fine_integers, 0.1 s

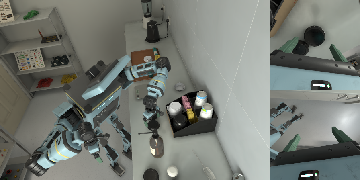R 379 -279 247, 0 1 -100, 87 -49 -1, 110. L 407 159 67, 1 0 -100, -15 -99 0, 110. Base. Camera 960 -417 1165, -55 47 -69, 74 65 -15
37889,-27854,24701,-27047,-15815,-12,11000,40694,15948,6668,31288,-2328,87,10958,0,0,0

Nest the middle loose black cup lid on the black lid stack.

37864,-27867,24712,-27048,-15814,-16,11000,40753,15996,6526,31286,-2263,67,10958,5,4,-2
